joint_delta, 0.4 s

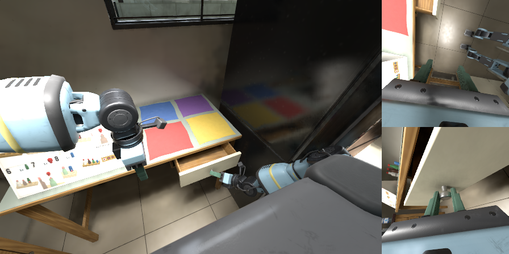R joints 60 52 -112 80 -86 -35 -150, 457 -303 703, 78 44 -45, 0 -71 -70, 27. L joints 122 16 -106 103 104 -76 -7, 405 19 1043, -1 0 -100, -100 1 1, 61. Torso joints 488. Base. Head -22 42. Camera 131 -31 1418, 69 -28 -67, -37 -93 0

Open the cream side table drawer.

R471535497555500473464473 L502500500503500500503500 B500500500
